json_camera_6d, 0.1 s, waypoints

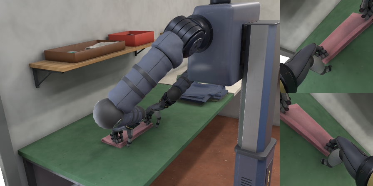R 65 168 1438, -4 93 37, -88 -21 43, 37, tips 15 21 124, 21 73 125, 4 73 125, -13 73 122, -28 76 109. L -73 233 1266, -1 92 39, 67 30 -68, 37, tips 15 -21 124, 21 -73 125, 4 -73 125, -13 -73 122, -27 -75 109. Base. Camera 647, -5 -95 -32
{"right": {"position": [0.065, 0.168, 1.438], "rotation": [-0.475, 0.308, -0.825, -0.879, -0.205, 0.430], "gripper": 0.037, "thumb": [0.015, 0.021, 0.124], "index": [0.021, 0.073, 0.125], "middle": [0.004, 0.073, 0.125], "ring": [-0.013, 0.073, 0.122], "little": [-0.028, 0.076, 0.109]}, "left": {"position": [-0.073, 0.233, 1.266], "rotation": [0.741, -0.256, 0.621, 0.671, 0.296, -0.679], "gripper": 0.037, "thumb": [0.015, -0.021, 0.124], "index": [0.021, -0.073, 0.125], "middle": [0.004, -0.073, 0.125], "ring": [-0.013, -0.073, 0.122], "little": [-0.027, -0.075, 0.109]}, "base": [0.000, 0.000, 0.000]}

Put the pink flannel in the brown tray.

{"right": {"position": [0.061, 0.144, 1.432], "rotation": [-0.475, 0.308, -0.824, -0.878, -0.219, 0.425], "gripper": 0.037, "thumb": [0.015, 0.020, 0.124], "index": [0.021, 0.073, 0.125], "middle": [0.004, 0.073, 0.125], "ring": [-0.013, 0.073, 0.122], "little": [-0.027, 0.075, 0.109]}, "left": {"position": [-0.077, 0.209, 1.259], "rotation": [0.741, -0.252, 0.622, 0.671, 0.313, -0.672], "gripper": 0.037, "thumb": [0.015, -0.021, 0.124], "index": [0.021, -0.073, 0.125], "middle": [0.004, -0.073, 0.125], "ring": [-0.012, -0.073, 0.122], "little": [-0.027, -0.075, 0.109]}, "base": [0.000, 0.000, 0.000]}
